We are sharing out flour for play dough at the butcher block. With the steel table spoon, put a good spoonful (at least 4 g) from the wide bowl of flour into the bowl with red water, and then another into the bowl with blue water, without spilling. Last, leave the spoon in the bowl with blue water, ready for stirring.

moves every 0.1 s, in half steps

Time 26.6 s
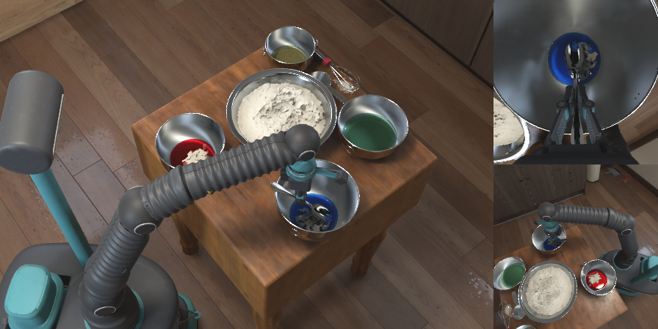C558 R525844436505600498481499402006e434816413

R500502500500500500530
hold
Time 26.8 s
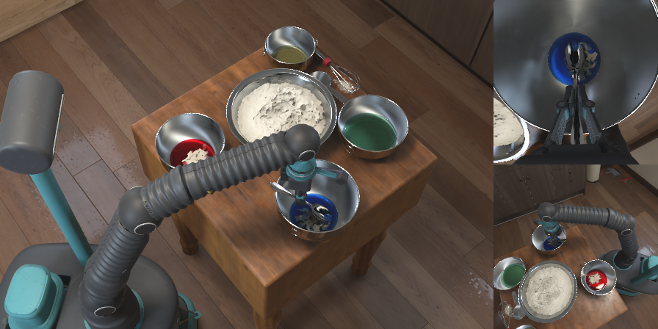C558 R525844436505600498481499402006e434816413

hold
hold
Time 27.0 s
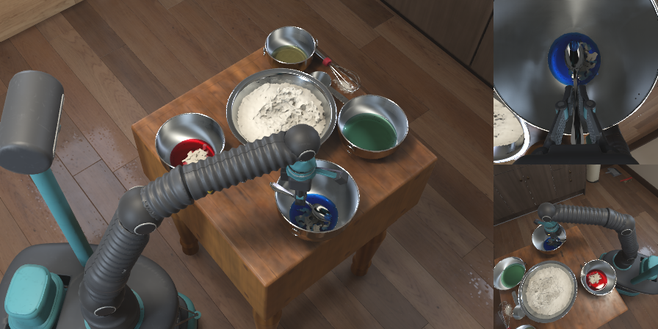C558 R525844436505600498481499402015e434816413

hold
hold
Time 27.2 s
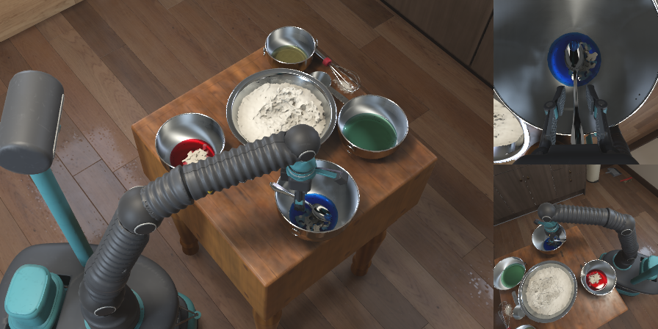C558 R525844436505600498481499402037e434816413

hold
hold
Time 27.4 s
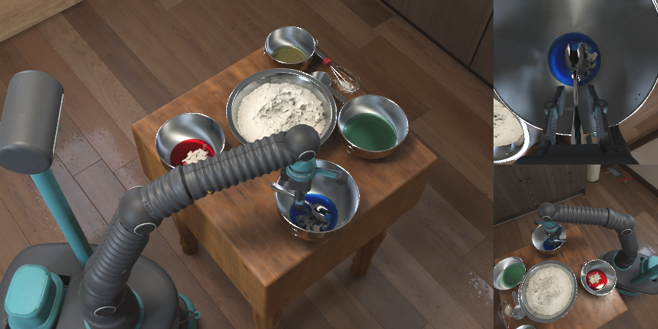C558 R525844436505600498481499402037e433816413

R500498500
R500494500
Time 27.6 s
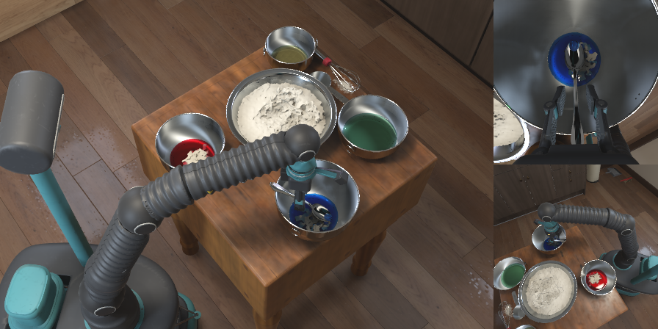C558 R525844436505600498481499402037e433816413

R499482498499500498500
R496466500500500496500
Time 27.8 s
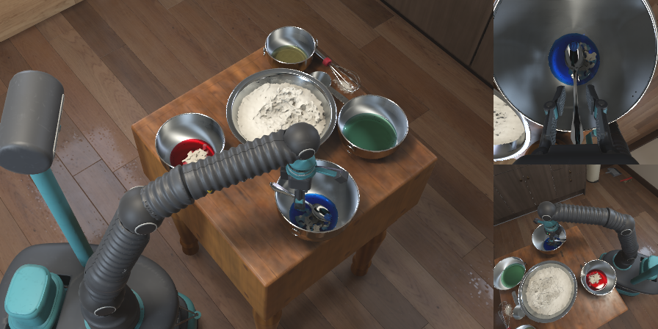C558 R525841436506600498481499402037e434816413

R494448501500500491500
R492434502498500488500
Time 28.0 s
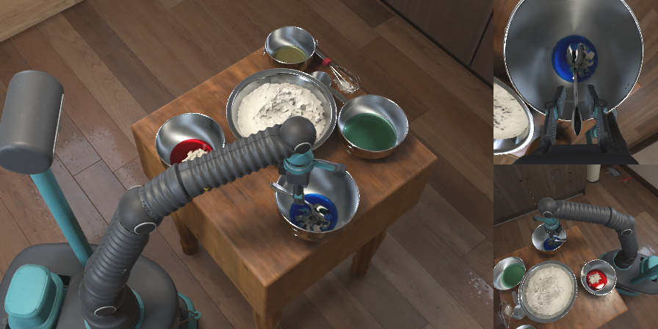C558 R524835436510599498481500402037e433816413

R489422501496500484500
R488418502497500481500
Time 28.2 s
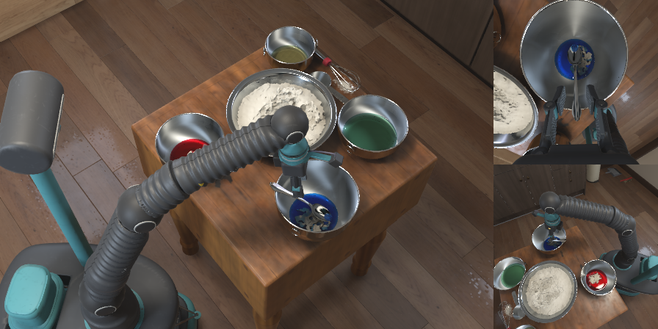C558 R523826437516599496481499402037e433816414

R488428502497500481500
R492448502497500486500
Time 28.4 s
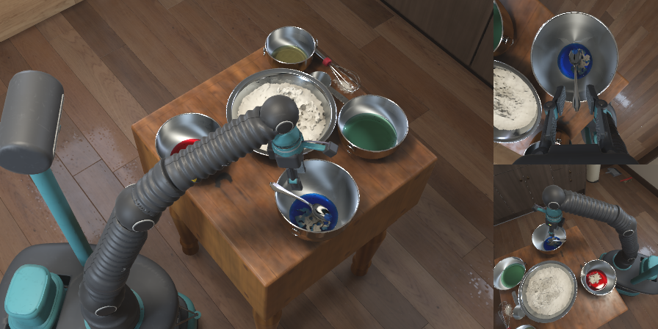C558 R521819437523597495481500402037e432816415

R496470500
R500490500499500498500
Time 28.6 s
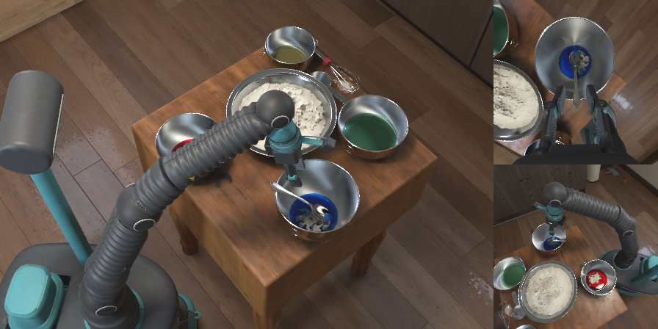C558 R521816437524597495481499402037e432816415

hold
hold
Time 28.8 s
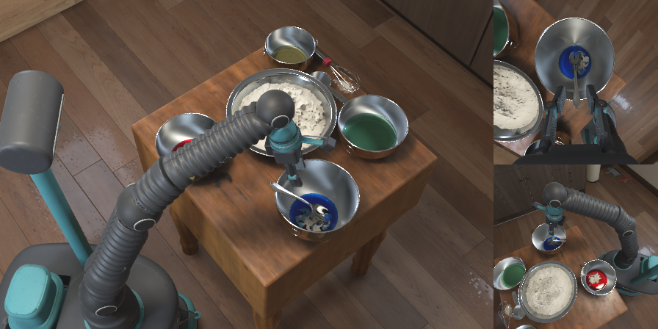C558 R521816437524597495481499402037e432816415

hold
hold
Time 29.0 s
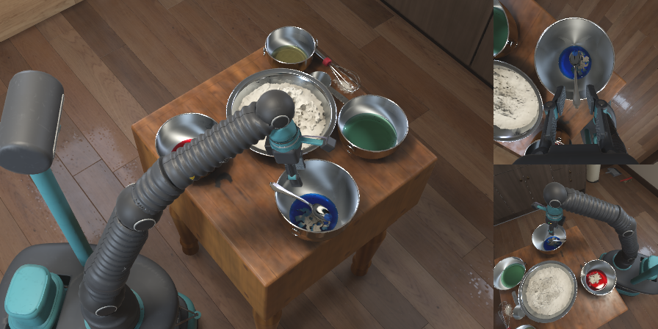C558 R521816437524597494481499402037e432816415

hold
hold
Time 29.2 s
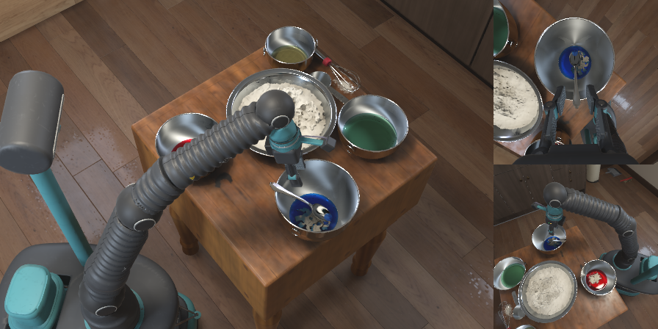C558 R521816437525597494481499402037e432816415

hold
hold
